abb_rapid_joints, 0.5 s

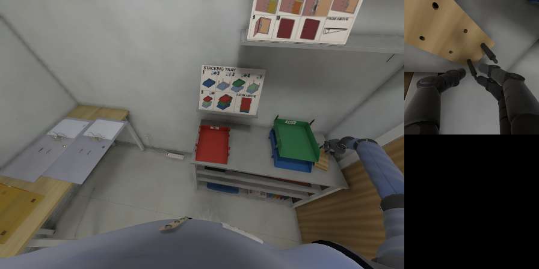R joints 33 49 -25 45 -36 -33 26, 856 -911 66, 40 -34 -85, 91 28 32, 24, tips 0 -24 176, 15 22 178, -15 22 178. Torso joints 929. Base. Camera 132 0 979, 62 10 -78, 15 -99 -1
MoveAbsJ [32.9,49.4,-24.7,45.1,-35.8,-33.3,26.3], vmax, fine, tool0;
g_MoveTo 23.9;
Set_thumb [0.0,-24.1,176.3];
Set_index [15.2,22.3,178.0];
Set_middle [-15.2,22.4,177.7];
Set_torso [928.7];
Set_base [0.0,0.0,0.0];

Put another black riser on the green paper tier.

MoveAbsJ [32.8,49.5,-24.7,45.3,-35.8,-33.3,26.4], vmax, fine, tool0;
g_MoveTo 14.0;
Set_thumb [0.0,-18.4,176.3];
Set_index [15.2,15.8,178.1];
Set_middle [-15.2,17.4,177.7];
